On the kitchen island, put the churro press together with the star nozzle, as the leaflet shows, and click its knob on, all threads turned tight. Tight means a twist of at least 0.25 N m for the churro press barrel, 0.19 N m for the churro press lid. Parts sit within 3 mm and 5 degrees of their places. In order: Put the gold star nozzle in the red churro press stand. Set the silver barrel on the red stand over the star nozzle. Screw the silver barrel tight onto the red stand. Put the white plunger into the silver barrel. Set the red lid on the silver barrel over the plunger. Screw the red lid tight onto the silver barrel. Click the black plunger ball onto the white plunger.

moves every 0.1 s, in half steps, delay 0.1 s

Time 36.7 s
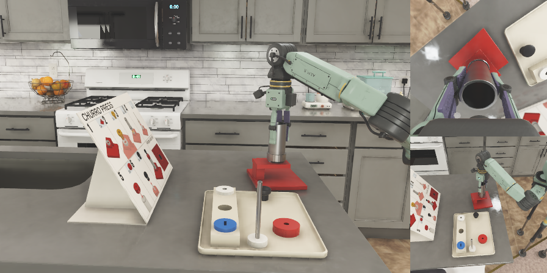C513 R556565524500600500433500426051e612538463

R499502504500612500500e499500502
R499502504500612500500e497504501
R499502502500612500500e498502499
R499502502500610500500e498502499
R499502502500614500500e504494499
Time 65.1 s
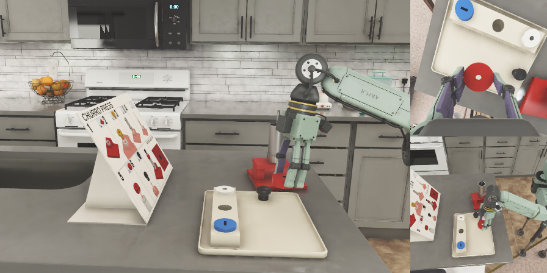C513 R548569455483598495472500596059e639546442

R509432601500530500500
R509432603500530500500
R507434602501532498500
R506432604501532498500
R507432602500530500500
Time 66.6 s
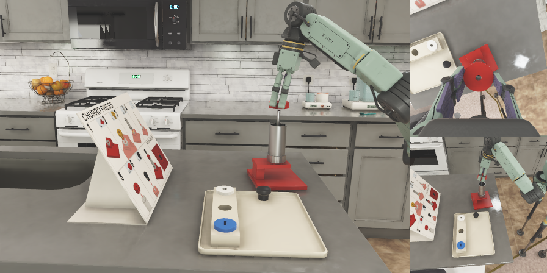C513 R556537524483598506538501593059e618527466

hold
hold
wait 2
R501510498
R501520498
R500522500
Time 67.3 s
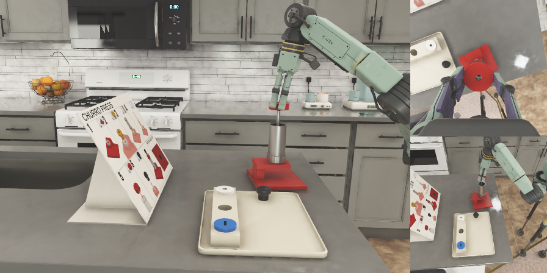C513 R556538524484598506537500593059e618528465

R500518500
R500518500
R500520500
R500526500
R500532500
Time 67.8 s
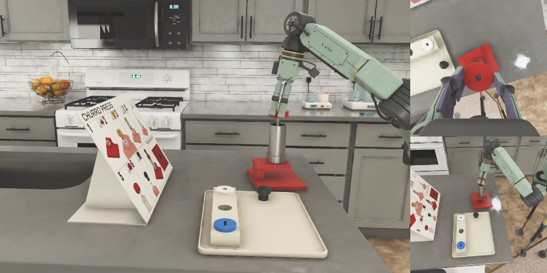C513 R556544524484598506537500593059e618531463

R501528498e504510489
R503520499e505506493
R502514501e502506494
R500510500e501506496
R500506500e501502498
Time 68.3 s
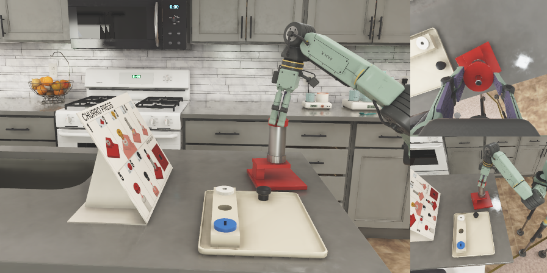C513 R556550524484598506537500593059e618534460

hold
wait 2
R500502500501500498511
R500500500501498498500
R498502499498484493500
R497506501496464486500
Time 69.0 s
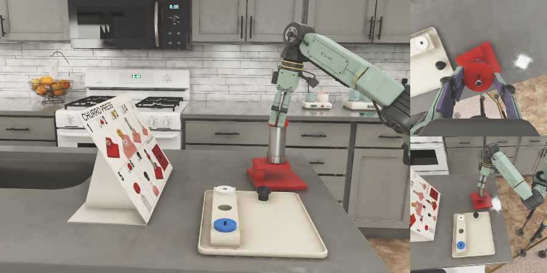C513 R556550524484598506537500593063e618534460

R497508503497442484500
R496510501498424482500
R497508501501408484500e504464525
R497506501502400488500e504478514
R500504500502394494500e504488508
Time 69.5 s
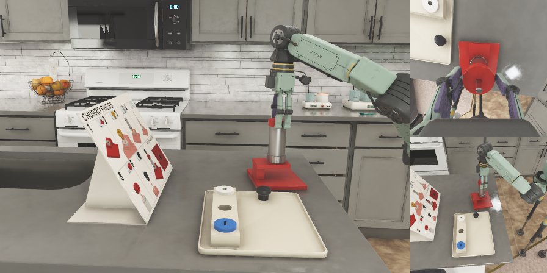C513 R556553524498600500478500598070e617526467

R500502500500392500500e500500500
R500500500499390502500e503500499
R500500500500390500500e500500500
R500500500500388500500e496506499
R500500500500388500500e498502499
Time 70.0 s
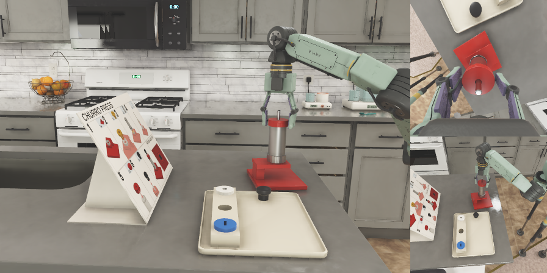C513 R556553524500600500405500532070e618525468

R500502500500392500500e500500500
R500500500500392500500e500502500
R500500500500390500500e504496501
R500500500500390500500e500498500
R500500500500392500500e494506498
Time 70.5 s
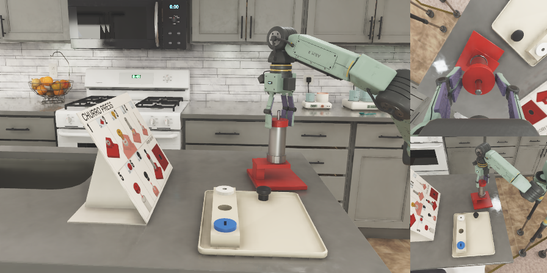C513 R555553524500600500426500433070e618525468

R500500500500390500500e500500500
R500502500500390500500e500502500
R500500500500388500500e502498501
R500500500500390500500e500498500
R500500500498390499500e498500499
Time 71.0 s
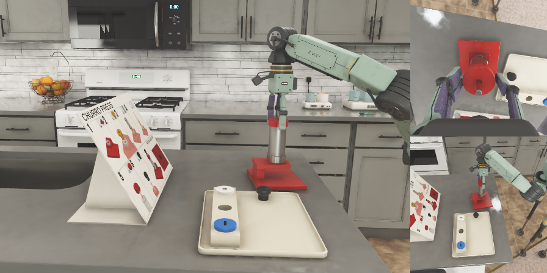C513 R555553524500600500520500402070e618525467

R500500500500394500500e502498501
R500500500500402500500e498504499
R500500500500414500500e500500500
R500500500500430500500e498500499
R500500500500452500500e492510497
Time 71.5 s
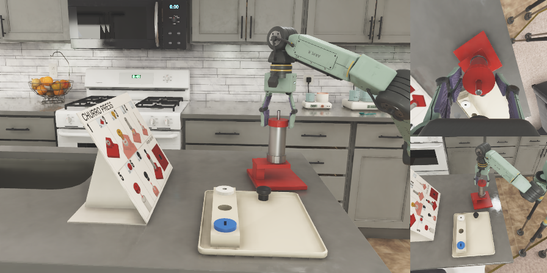C513 R555553524500600500592500460070e618525467

R500500500500468500484
R500500500500484500500
hold
R500500500
hold
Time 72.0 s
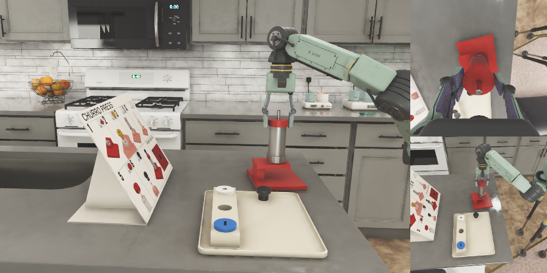C513 R556553524500600500599500486059e617525467

hold
R498502499500500500494
hold
hold
hold
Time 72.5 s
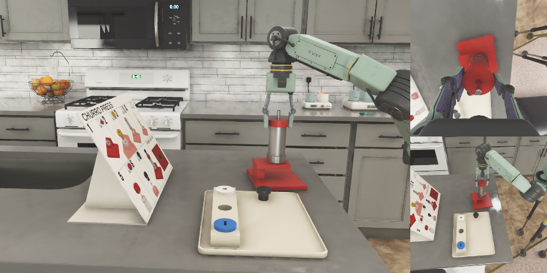C513 R556553524500600500599500486058e617525467

hold
R498502499500546500500
R498502499500592500500
R498502499500608500500e469544498
R498502499500612500500
R498502499500612500500e485520499
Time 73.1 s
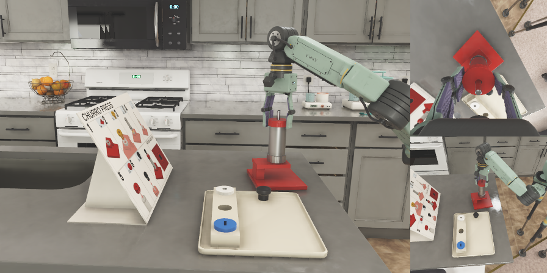C513 R556553524500600500570500428058e613531467

R498502499500610500500e498500499
R497502501500610500500e499498502
R497502501500608500500e499500502
R497502501500608500500e500500500
R497502501500612500500e500500500
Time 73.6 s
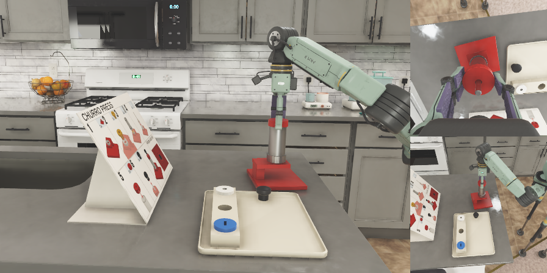C513 R556553524500600500473500404058e611534467

R497502501500610500500e500502500
R497502501500608500500e500502500
R499502502500610500500e500500500
R499502502500610500500e500500500
R499502502500612500500e500500500
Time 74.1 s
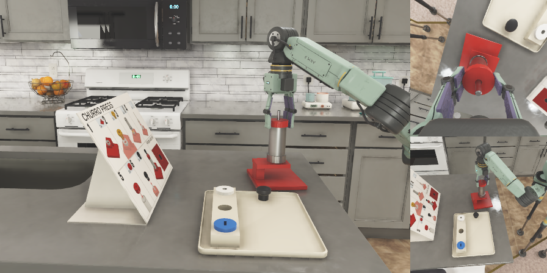C513 R556553524500600500404500474058e611534467

R499502502500612500500e500500500
R499502502500612500500e500500500
R499502502500610500500e498502499
R500502500500612500500e498502499
R500502500500612500500e500500500
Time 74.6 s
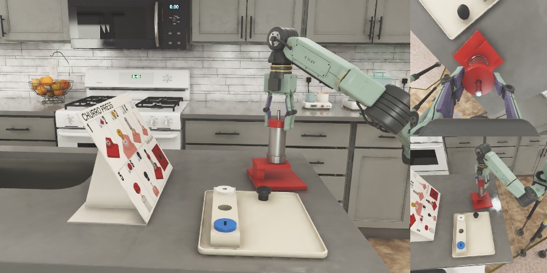C513 R556554524500600500429500570058e611534467

R500502500500610500500e500500500
R500502500500612500500e500500500
R500502500500610500500e500500500
R500502500500594500511e502498501
R500502500500518500500
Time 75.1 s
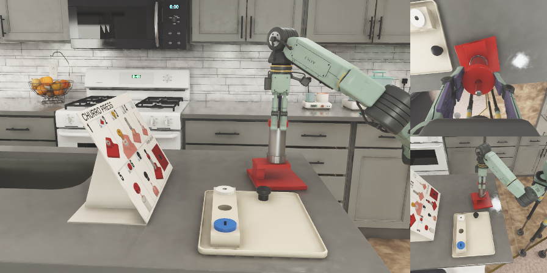C513 R556554524500600500524500597058e611534466

R500500500500434500500
R500498500500398500500e527460503
R500500500500390500500
R500500500500392500500e518474502
R500500500500392500500e510486501
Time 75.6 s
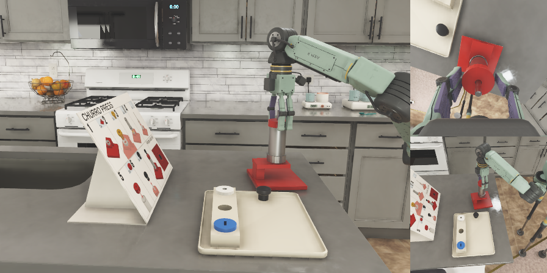C513 R556554524500600500458500591069e616527467

R500500500500392500500e502498501
R500500500500392500500e502500501
R498500499500390500500e500500500
R498500499500390500500e494506498
R500500500500390500500e498502499
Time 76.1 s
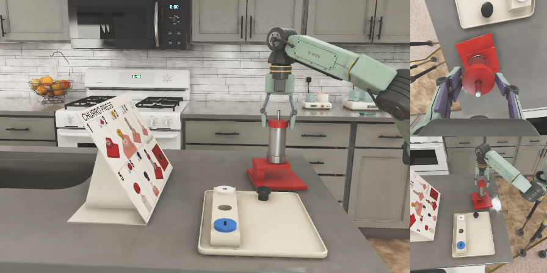C513 R555554524500600500400500510069e618525467

R500500500500392500500e503500499
R500500500499388502500e500502500
R500500500500390500500e502496501
R500500500500390500500e500500500
R500500500500388500500e502498501
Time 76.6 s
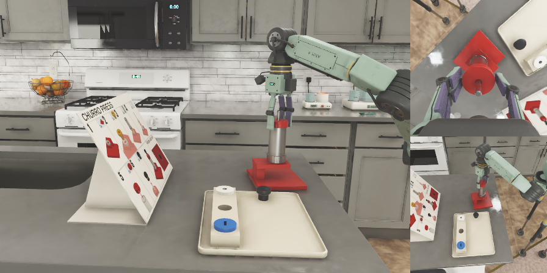C513 R555554524500600500441500419069e618525467

R500502500500392500500e500500500
R500500500500390500500e496506499
R500500500500392500500e498502499
R500500500500390500500e500498500
R500500500500388500500e500500500
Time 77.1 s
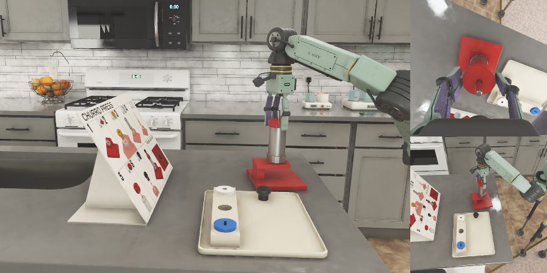C513 R555554524500600500539500408069e617526467

R500500500500388500493e504496501
R500500500500390500500e500500500
R500500500500406500485e502496501
R500500500500482500500
R497500501500566500500
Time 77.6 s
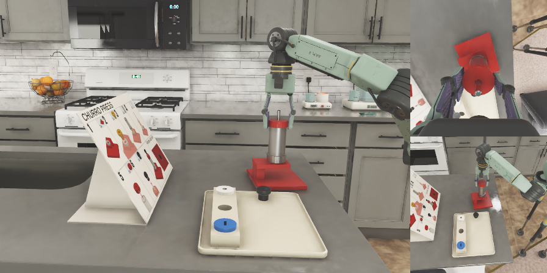C513 R556554524500600500597500475059e618525467

R499500502500604500500
R499500502500608500494
R499500502500612500500
R499502502500612500500e481526500
R499502502500610500500e491510501
